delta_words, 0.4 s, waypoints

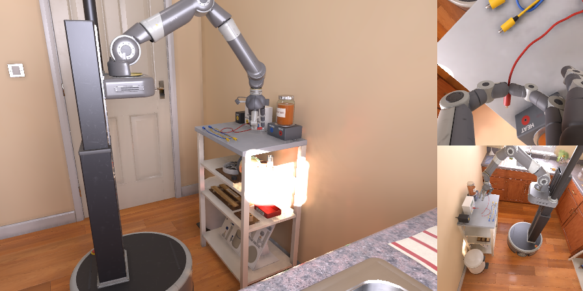R 181 367 1462, 1 100 4, 22 -4 97, 0, tips 0 -14 157, 30 98 175, 0 7 159, -30 97 176. Base. Camera 1292, 0 30 95, 100 1 0

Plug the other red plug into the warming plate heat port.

R right 5 up 2 near 1 tipaway 1 ccw 4 tipright 1t500504499i500497501m500495497r500498501
